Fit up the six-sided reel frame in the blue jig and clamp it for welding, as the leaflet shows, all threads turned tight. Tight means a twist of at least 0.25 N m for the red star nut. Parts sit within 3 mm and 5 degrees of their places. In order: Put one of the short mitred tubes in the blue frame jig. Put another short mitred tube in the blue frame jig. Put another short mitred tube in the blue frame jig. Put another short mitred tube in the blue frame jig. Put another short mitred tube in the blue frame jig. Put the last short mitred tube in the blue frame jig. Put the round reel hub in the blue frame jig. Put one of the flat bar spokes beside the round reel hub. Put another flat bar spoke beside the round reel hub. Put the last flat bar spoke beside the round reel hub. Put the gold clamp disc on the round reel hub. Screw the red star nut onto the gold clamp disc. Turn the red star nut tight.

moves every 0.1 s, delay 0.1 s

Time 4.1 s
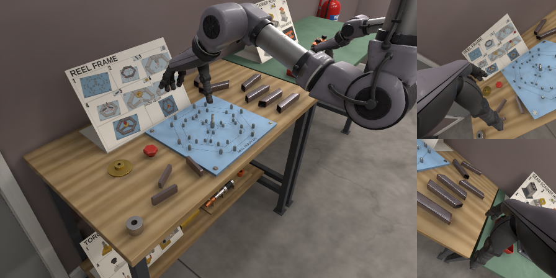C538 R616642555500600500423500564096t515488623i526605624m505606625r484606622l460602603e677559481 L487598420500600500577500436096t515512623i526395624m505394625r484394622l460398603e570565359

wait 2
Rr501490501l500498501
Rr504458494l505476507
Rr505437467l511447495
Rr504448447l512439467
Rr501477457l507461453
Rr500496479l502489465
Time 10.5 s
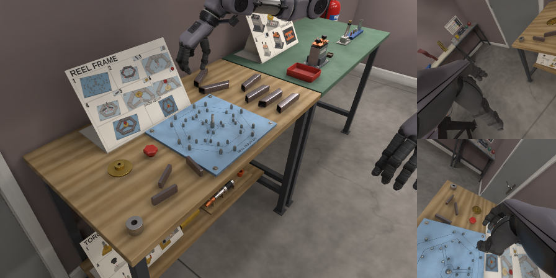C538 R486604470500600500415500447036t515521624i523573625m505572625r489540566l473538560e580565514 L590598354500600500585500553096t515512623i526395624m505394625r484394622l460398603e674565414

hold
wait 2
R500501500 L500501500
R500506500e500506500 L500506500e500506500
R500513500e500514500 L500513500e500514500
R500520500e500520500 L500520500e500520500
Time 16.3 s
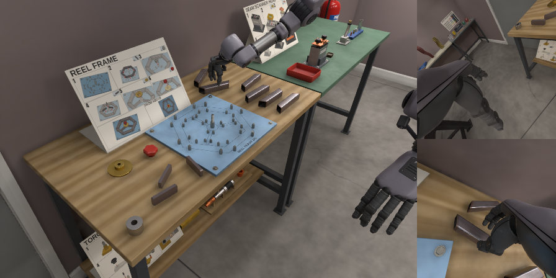C538 R505662562500600500454500589036t515521624i523573625m505572625r489540566l473538560e591586562 L590629354500600500585500553096t515512623i526395624m505394625r484394622l460398603e674596414

R501509501
R500511500
R500510500t500503500i500499500m500499500
R500508500t500506500i500496500m500496500
R500506500
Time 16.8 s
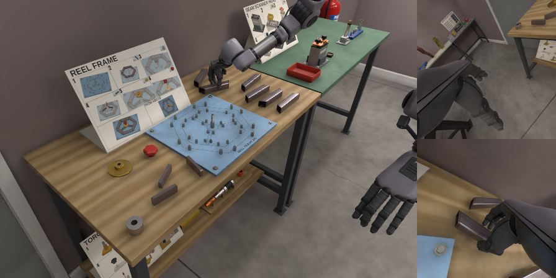C538 R505667562500600500454500589035t515522624i523572625m505572625r489540566l473538560e590587559 L590629354500600500585500553096t515512623i526395624m505394625r484394622l460398603e674596414

Rt500505500i500496501m500496501
R500501500t500502500i500496500m500496500
Rt501506498i500498499m500498499
R500501500t502521493i499491497m500492496r500500498l500500498
Rt504534486i499485495m500486493r500500497
Rt504536485i499483495m500483493l500500497
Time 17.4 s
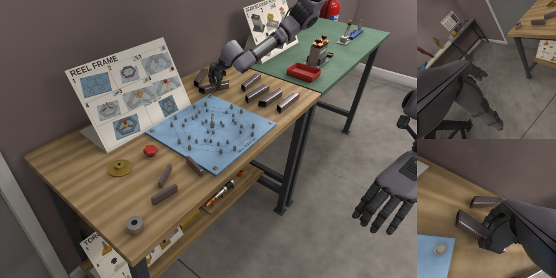C538 R505668562500600500454500589026t515527624i522568625m505568625r489540566l473538559e590588558 L590629354500600500585500553096t515512623i526395624m505394625r484394622l460398603e674596414

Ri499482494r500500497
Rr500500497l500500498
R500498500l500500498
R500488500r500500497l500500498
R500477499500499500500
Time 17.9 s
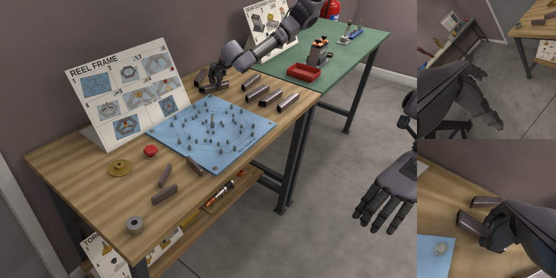C538 R505668562500600500454500589024t514529624i522568625m505568624r489540561l473538556e590588558 L590629354500600500585500553096t515512623i526395624m505394625r484394622l460398603e674596414

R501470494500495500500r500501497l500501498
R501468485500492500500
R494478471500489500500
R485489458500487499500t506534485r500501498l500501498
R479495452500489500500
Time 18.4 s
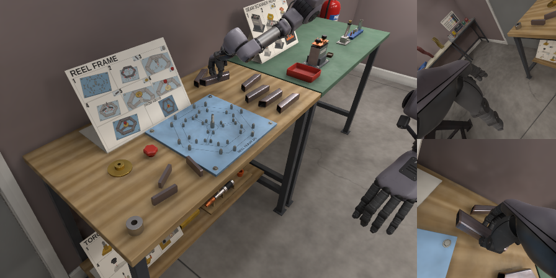C538 R505654555500600500444500583024t514529624i522568625m505568625r488541557l473538553e593585564 L590629354500600500585500553096t515512623i526395624m505394625r484394622l460398603e674596414

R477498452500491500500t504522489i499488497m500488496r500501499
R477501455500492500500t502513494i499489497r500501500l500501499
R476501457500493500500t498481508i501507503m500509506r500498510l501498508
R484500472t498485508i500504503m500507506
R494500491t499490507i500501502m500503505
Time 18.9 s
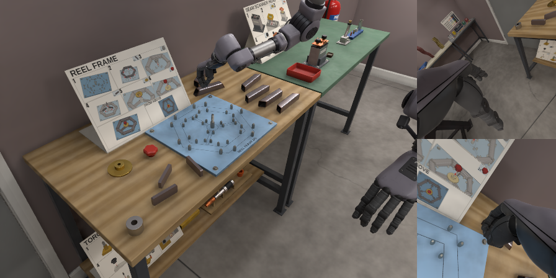C538 R493653529501600500431500572000t516550618i522559623m505554621r488542558l473539552e586595540 L590629354500600500585500553096t515512623i526395624m505394625r484394622l460398603e674597414

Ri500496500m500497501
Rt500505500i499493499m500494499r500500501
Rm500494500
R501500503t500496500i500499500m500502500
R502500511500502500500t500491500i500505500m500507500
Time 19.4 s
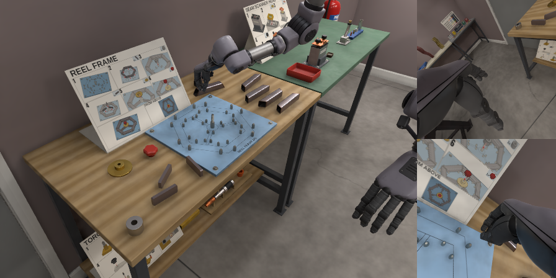C538 R491653527500600500430500572000t515542624i521556625m505554625r489540566l473537559e585595538 L590629354500600500585500553096t515512623i526395624m505394625r484394622l460398603e674596414

R504500521500504501500t500488500i501509501m500511500
R506500531500505501500t500488500i501511500m500511500
R509500538500506500500t500488500i501511500m500511500
R509501542500507500500t500490500i501509500m500509500
R509503542500507500500
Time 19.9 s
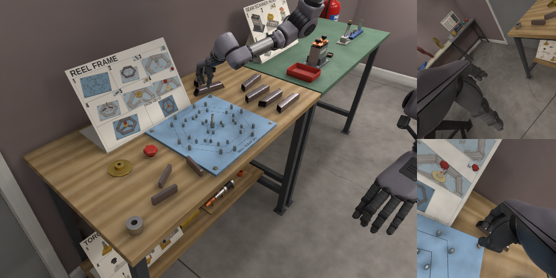C538 R494653540500600500436500577025t515527625i522567625m505567625r489540566l473537559e586592549 L590629354500600500585500553096t515512623i526395624m505394625r484394622l460398603e674596414

R508507538500506500500
R507511531500505500500
R505516521500503500500
R503517512500502500500
R501511504
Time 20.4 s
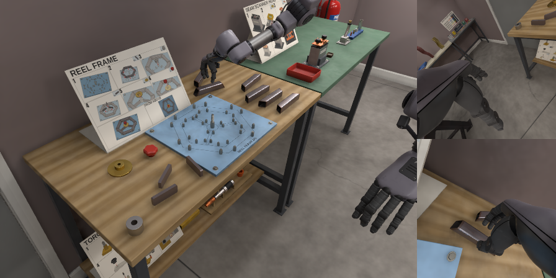C538 R497658559500600500444500583037t515521624i523573625m505573625r489540566l473537559e587586561 L590629354500600500585500553096t515512623i526395624m505394625r484394622l460398603e674596414

hold
R500501500
hold
hold
hold
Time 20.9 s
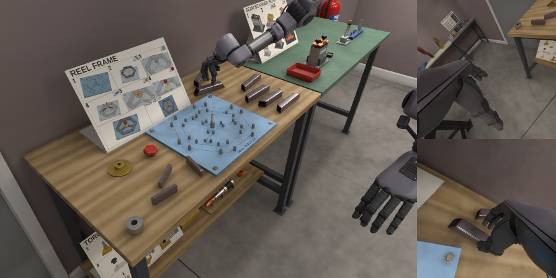C538 R498661560499600500445500583037t515521624i523573625m505573625r489540566l473537559e587586560 L590629354500600500585500553096t515512623i526395624m505394625r484394622l460398603e674596414

R500504500500500499500
R500509500500499499500
R500511499
R500511499t500503500i500498500m500498500
R500508500t500506500i500495500m500495500
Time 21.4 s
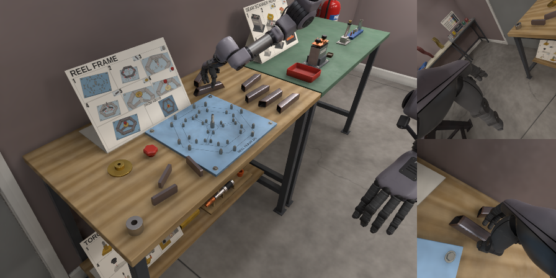C538 R498665560500600500444500583037t515521624i523573625m505573625r489540566l473537559e587587558 L590629354500600500585500553096t515512623i526395624m505394625r484394622l460398603e674596414

R500505501m500495500
R500503500t500505500i499495500m500495500
Rt500505500i500499500m500501500
Rt501513497i499493499m500494498r500500499l500501499
Rt503526491i499487496m500487495r500500497l500500498
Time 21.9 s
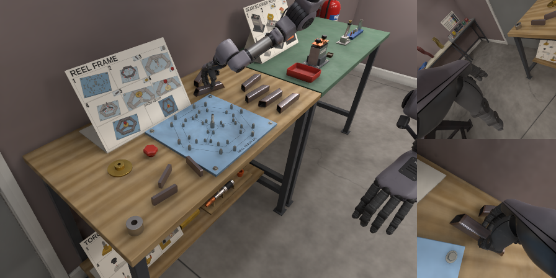C538 R497667560500600500444500583027t515527625i522569626m505569626r489540566l473537559e586588556 L590629354500600500585500553096t515512623i526395624m505394625r484394622l460398603e674596414

R500501500t504535484i498480493m500481492l500500497
Rr500500497
Rt505536484i498479493m500480492r500500497l500500498
Ri498480493m500481492l500500498
R500499500r500500497l500500498
R501490500
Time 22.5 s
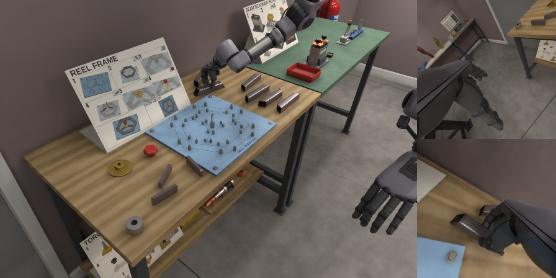C538 R497667560500600500444500583024t515529624i522567625m505567625r489540561l473537555e586588556 L590629354500600500585500553096t515512623i526395624m505394625r484394622l460398603e674596414

R501479500500502500500r500501497l500501498
R501473499500505500500
R502473497500509500500
R506481494500513500500r500501498l500501498
R508491493500516499500
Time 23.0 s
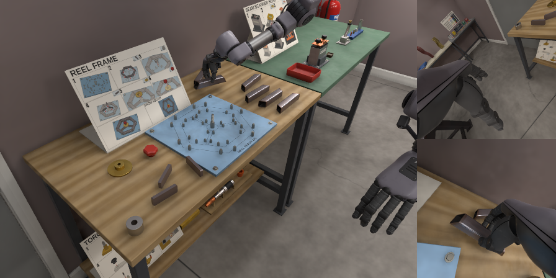C538 R499657559500600500450500587024t515529624i522567625m505567625r488541558l473538553e587586561 L590629354500600500585500553096t515512623i526395624m505394625r484394622l460398603e674596414

R508497492500517499500
R507499492500517500500
R508502492500517500500r500501500l500501499
R508505493500516500500
R506511494500513499500
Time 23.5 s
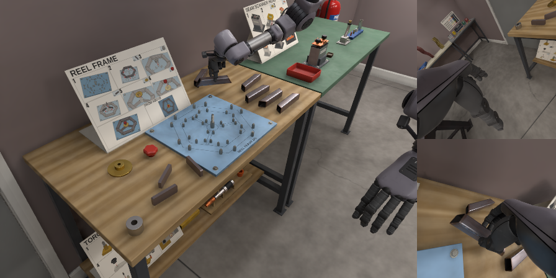C538 R503655555500600500480500598024t515529624i522567625m505567625r488542556l472539551e585589555 L590629354500600500585500553096t515512623i526395624m505394625r484394622l460398603e674596414

R504517496500509499500
R502519499
R501517501499501500500
R500510502494500500500
R499502504487500500500
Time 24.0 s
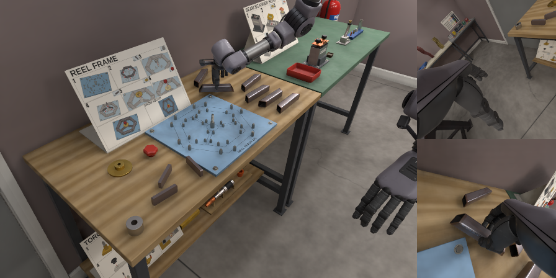C538 R505664553501600499494501600024t515529624i522567625m505567625r488543556l472540550e583592547 L590629354500600500585500553096t515512623i526395624m505394625r484394622l460398603e674597414

R499498506484500500500
R499498506484500499500
R500499504483500499500
R499498504483500499500
R500499505484500499500
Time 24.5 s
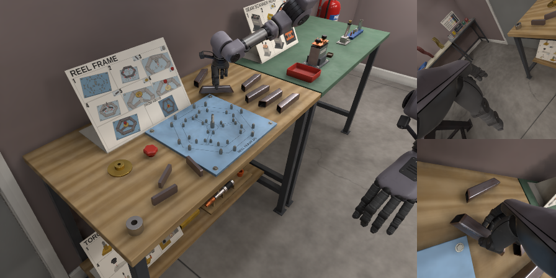C538 R505665554502596471494529596024t515529624i522567625m505567625r488543556l472540550e582584562 L590629354500600500585500553096t515512623i526395624m505394625r484394622l460398603e674596414

R499500504483499499500
R500502504483499499500
R500503505484500499500
R500504505484500499500
R499505505484500500500
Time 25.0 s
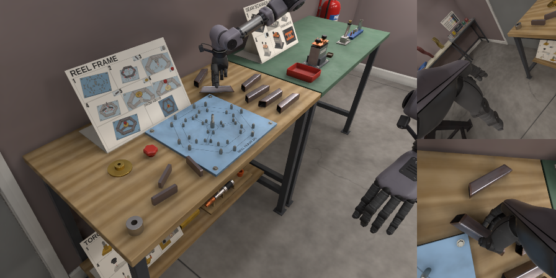C538 R505665555505582443495557582024t515529624i522567625m505567625r488543556l472540550e579574574 L590629354500600500585500553096t515512623i526395624m505394625r484394622l460398603e674596414

R499506505484500500500
R500505504485500499500t504528490i499485496m500486495
R500504501491500499500t501510498i500495499m500495499
Rt500501500i500501500m500501500
R501502498500500500500t500500499
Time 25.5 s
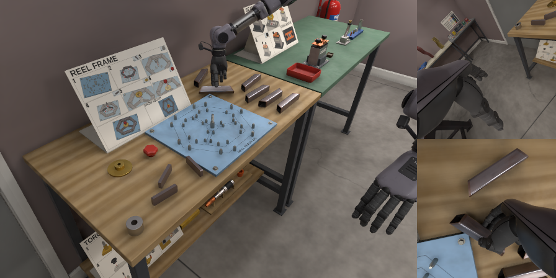C538 R505667557505564423496577564025t514527624i522567625m505567625r488543556l472540550e574571576 L590629354500600500585500553096t515512623i526395624m505394625r484394622l460398603e674596414

Rt500501499i500502500m500502500
Rt500501499i500502500
Rt501500500i500503500m500505500
R501501500i500502500
R501501502t501500500i500499500m500506501
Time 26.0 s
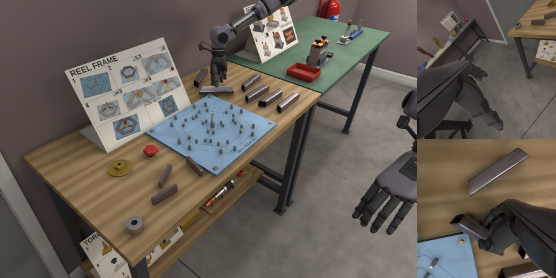C538 R505667557505564424496577564029t514524624i523570625m505567624r488543556l472540550e574571576 L590629354500600500585500553096t515512623i526395624m505394625r484394622l460398603e674596414

R501501504i500499500m500506501
R500501505m500507502
R501501506m500507502
R501501506m500508502
R501502507
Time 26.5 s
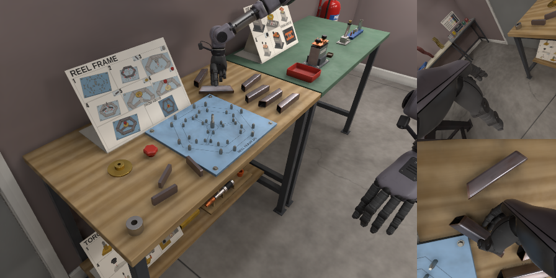C538 R504667559505564423496577564030t515524624i523570625m505569625r488543556l472540550e573570576 L590629354500600500585500553096t515512623i526395624m505394625r484394622l460398603e674596414

R501502507m500508501
R501501508m500509501
R502500510t499500500
R502496510502500500500m500509502
R501491508504500500500m500508502
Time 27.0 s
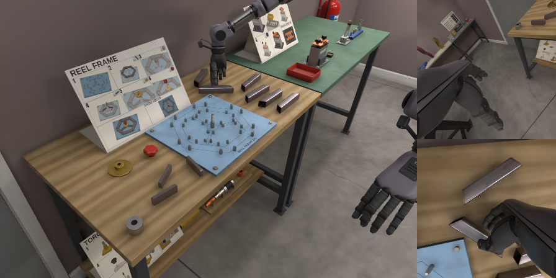C538 R504666563505564424496577564032t515524624i523570625m505572625r488543556l472540550e572569577 L590629354500600500585500553096t515512623i526395624m505394625r484394622l460398603e674596414

R501485502510500500500m500504501
R500481495515500500500t501498500i500501500m500496499r500498504l500499504
R501482491517500501500m500493499r500497506l500499505
R501483491519500501500i500501500r500497507l500499506
R501487491518500501500i500501500r500499506l500499505
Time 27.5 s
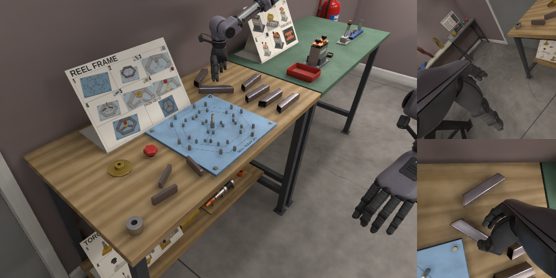C538 R505658563504581441495559581034t515523624i523570625m505573626r489540561l473539554e576563583 L590629354500600500585500553096t515512623i526395624m505394625r484394622l460398603e674596414

R500489490518500501500t500499500i500501500l500499504
R500492491519500501500i500501500
R500495491519500501500t500499500i500501500m500501500
R500498490519500501500r500500501
R500500490519500500500t500499500i500501500
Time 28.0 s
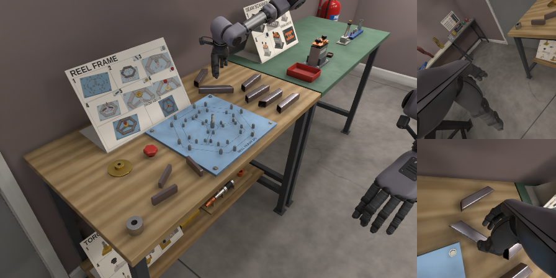C538 R505654559502596473494527596035t515522624i523572625m505572626r489540565l473538559e581574575 L590629354500600500585500553096t515512623i526395624m505394625r484394622l460398603e674597414

R501501490519501500500m500501500
R501502490518500501500
R501502493511500501500
R501501497504500500500
hold
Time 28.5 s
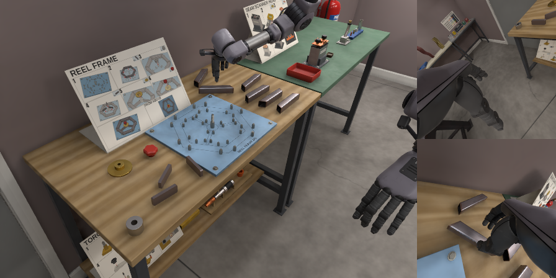C538 R505654556500600499494501600037t515521624i523573625m505573626r489540566l473538559e584588555 L590629354500600500585500553096t515512623i526395624m505394625r484394622l460398603e674597414

hold
hold
hold
R507494498500498500500
R517489495500494500500
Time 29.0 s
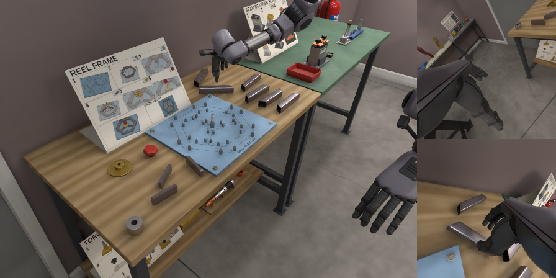C538 R505654556500600500493500600037t515521624i523573625m505573626r489540566l473538559e584589555 L590629354500600500585500553096t515512623i526395624m505394625r484394622l460398603e674596414

R533493491500488500500
R545499487500484500500
R551501484500482500500
R552500484500481500500
R551500485499482500500
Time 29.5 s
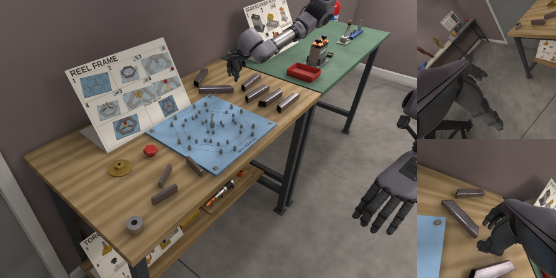C538 R524651551500600501470500595037t515521624i523573625m505573626r489540566l473538559e605587561 L590629354500600500585500553096t515512623i526395624m505394625r484394622l460398603e674596414

R551501485499482500500
R551502485500482500500
R550504485500482500500
R548509486499482500500
R543515487499484500500
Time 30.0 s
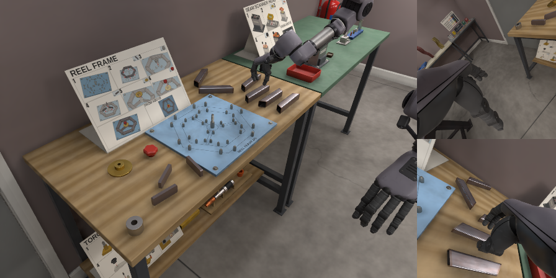C538 R555652542500600501437499577037t515521624i523573625m505573626r489540566l473538559e638578556 L590629354500600500585500553096t515512623i526395624m505394625r484394622l460398603e674596414

R530521491499490500500
R517523494499494500500
R507516498
R502507500
hold
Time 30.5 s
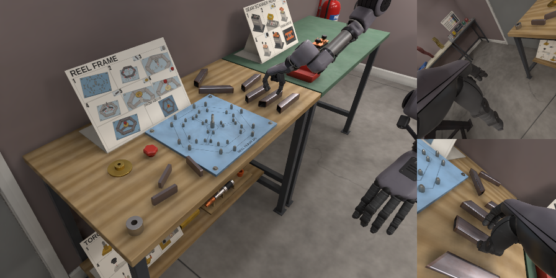C538 R567661539500600500426500567037t515521624i523573625m505573626r489540566l473538559e650573550 L590629354500600500585500553096t515512623i526395624m505394625r484394622l460398603e674596414

hold
hold
R500504500
R501509500
R501511500
R500511500t500501500i500499500m500498500
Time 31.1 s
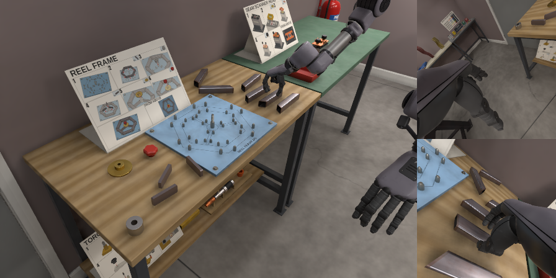C538 R567663539500600500426500568037t515521624i523573625m505573626r489540566l473538559e650574550 L590629354500600500585500553096t515512623i526395624m505394625r484394622l460398603e674596414

R499508500t500505500i500495500m500494500
R500505500
R501504500t500504500i500495500m500494500
Rt500504500i500495500m500500499
Rt500505499i500497499m500496498
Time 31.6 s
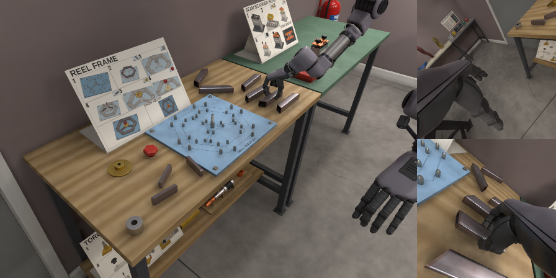C538 R567667539500600500426500567028t515525624i522568625m505568626r489540566l473538559e648575549 L590629354500600500585500553096t515512623i526395624m505394625r484394622l460398603e674596414

Rt502519494i499491497m500490496r500500498l500500498
Rt503532488i499484495m500483494r500500497
Rt504535485i499482494m500482492l500500497
Ri498481494m500481492r500500497
Rt504535485r500500497l500500498
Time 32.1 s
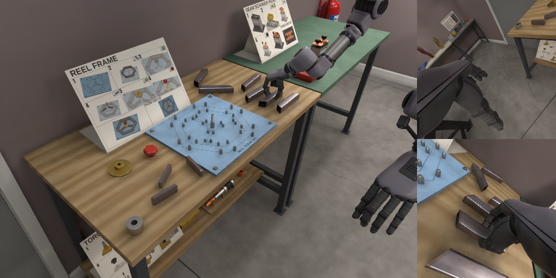C538 R567668539500600500426500568024t515528624i522567625m505567625r489540563l473538556e648575549 L590629354500600500585500553096t515512623i526395624m505394625r484394622l460398603e674596414

R500498500l500500498
R500488500r500500497l500500498
R497476500
R486469496t505535485r500501497l500501498
R473469490500499500500
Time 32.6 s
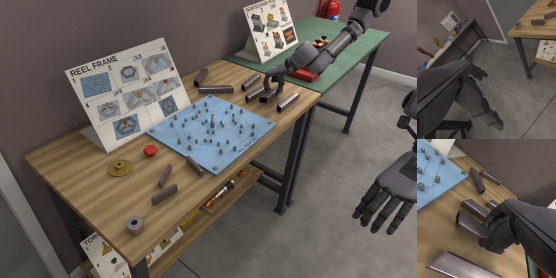C538 R566661539500600500426500568024t514528624i522566625m505567625r489540559l473538554e650573550 L590629354500600500585500553096t515512623i526395624m505394625r484394622l460398603e674596414

R459477484
R451488482r500501498l500501498
R448495481
R448498481500499500500
R449499481r500502499l500501500
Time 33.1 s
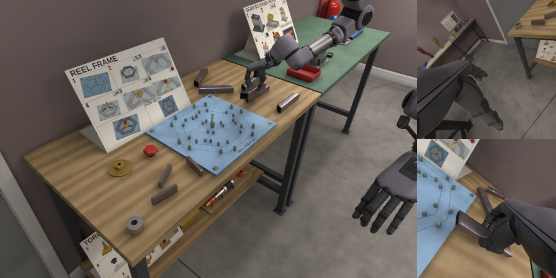C538 R542653529500600500426500567024t514528624i522566625m505567625r488542556l472540551e636584546 L590629354500600500585500553096t515512623i526395624m505394625r484394622l460398603e674597414

R448499481501499500500
R449498481
R449498481
R449499481500499501500
R449499481
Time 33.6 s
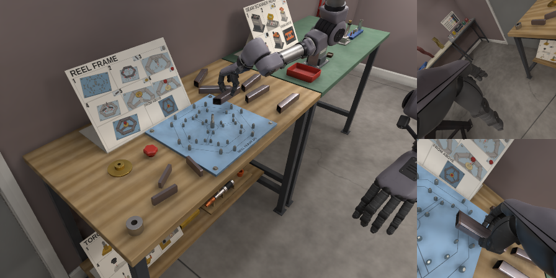C538 R514653518501600500425500566024t514528624i522566625m505567625r488543555l472540551e610596536 L590629354500600500585500553096t515512623i526395624m505394625r484394622l460398603e674597414

R450499481500499500500
R450499481
R452500482
R455500483500499501500
R463503487
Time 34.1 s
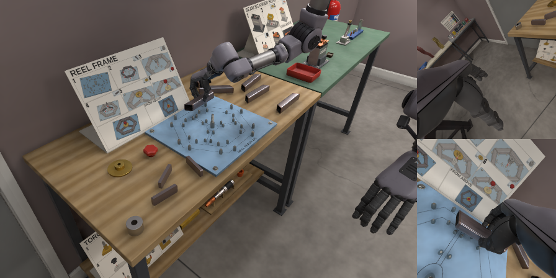C538 R487653507501600500424501565024t514528624i522566625m505567625r488543555l472540551e584597522 L590629354500600500585500553096t515512623i526395624m505394625r484394622l460398603e674597414

R473505491
R486504495
R496502498t506535485
hold
hold
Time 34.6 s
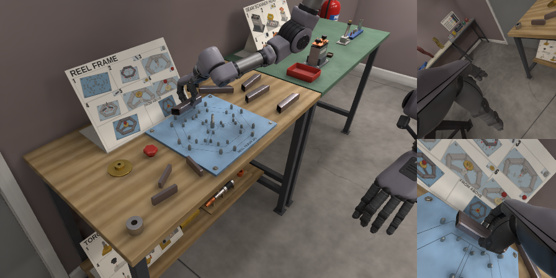C538 R477655504500600500423500564024t515528624i522567625m505567625r488543555l472540551e572595515 L590629354500600500585500553096t515512623i526395624m505394625r484394622l460398603e674596414

R500500500
hold
hold
R499500501500499500500
R499502501500498500500
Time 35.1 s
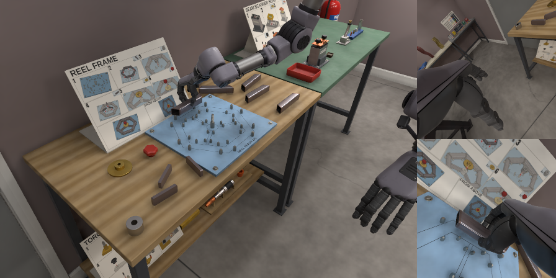C538 R477655504500600500423500564024t515528624i522567625m505566625r488543555l472540551e573595515 L590629354500600500585500553096t515512623i526395624m505394625r484394622l460398603e674596414

R499506501
R500510500
R500510500
R500510500
R500510500
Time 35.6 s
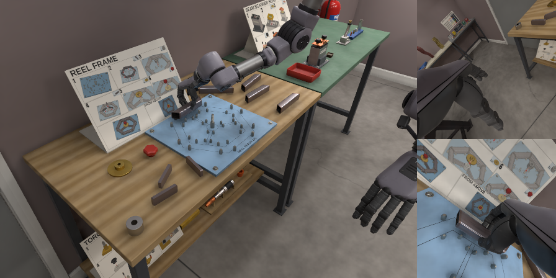C538 R477660504500600500422500563024t515528624i522567625m505566625r488543555l472540551e572594515 L590629354500600500585500553096t515512623i526395624m505394625r484394622l460398603e674596414

R500508500m500482493
R500506500
R499506500t503527490i499486495m500487495
R499504499t501510498i500495499m500495498
Rt500499500i500501500m500500499
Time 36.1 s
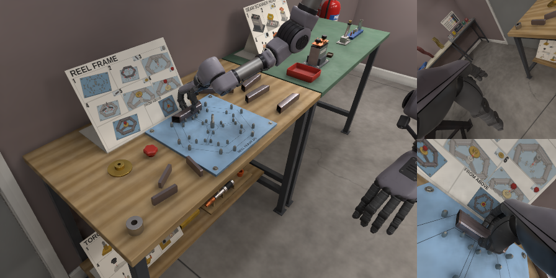C538 R477664504500600500422500563024t515527624i522567625m505566625r488543555l472540551e571594514 L590629354500600500585500553096t515512623i526395624m505394625r484394622l460398603e674596414

R500501500m500501500
Ri500501500
Rt500500499i500501500m500501500
Rt500498500i500503500m500503500
R501498500
R504488502t500495500i500504500m500504500r500499503l500499502
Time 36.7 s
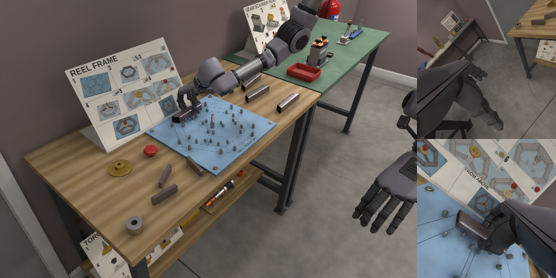C538 R477665504500600500422500563031t515524624i523570625m505570625r488543555l472540551e571594513 L590629354500600500585500553096t515512623i526395624m505394625r484394622l460398603e674596414

R509479506t500497500i500502500m500502500r500499505l500499504
R523479514r500499505l500499504
R537486522500501500500r500499505l500499505
R546493527500502499500r500499505
R546498527r500499504l500499503
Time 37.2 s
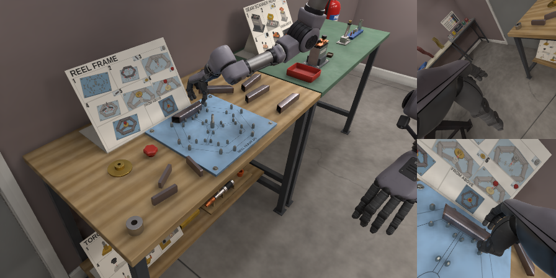C538 R489656511500600500423500564037t515521624i523573625m505572625r488542562l473539557e582597523 L590629354500600500585500553096t515512623i526395624m505394625r484394622l460398603e674596414

R545500527500501500500r500499503l500499502
R546500527500502500500r500499502
R547500527
R545501526500501499500
R545501527500501499500
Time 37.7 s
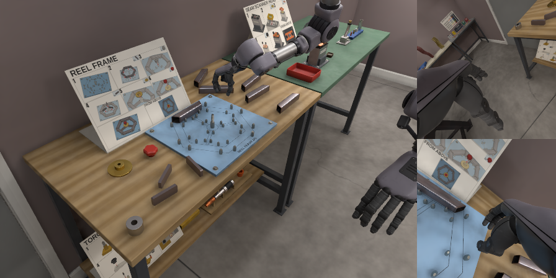C538 R514655526500600500425500566037t515521624i523573625m505572625r489540566l473538559e605595542 L590629354500600500585500553096t515512623i526395624m505394625r484394622l460398603e674596414

R546501528500501500500
R547501528500502500500
R545501526
R542503525500501500500
R539507523500501500500
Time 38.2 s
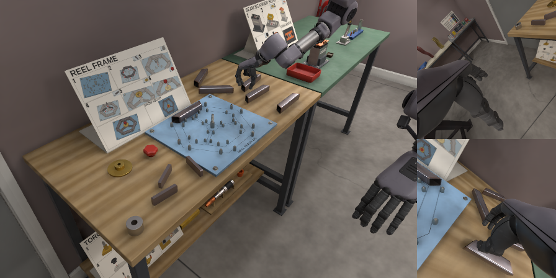C538 R539656542500600500426500567037t515521624i523573625m505572625r489540566l473538559e626583558 L590629354500600500585500553096t515512623i526395624m505394625r484394622l460398603e674596414

R531512517
R521515512500501499500
R510511506
R502505502
hold
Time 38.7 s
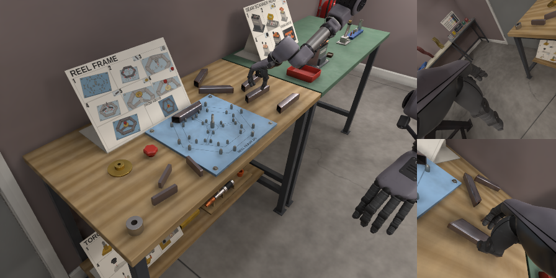C538 R551661549501600500427500568037t515521624i523573625m505572625r489540566l473538559e634575564 L590629354500600500585500553096t515512623i526395624m505394625r484394622l460398603e674596414

hold
hold
R500504499
R501509499
R501511500
R500510500t500501500i500498500m500498500
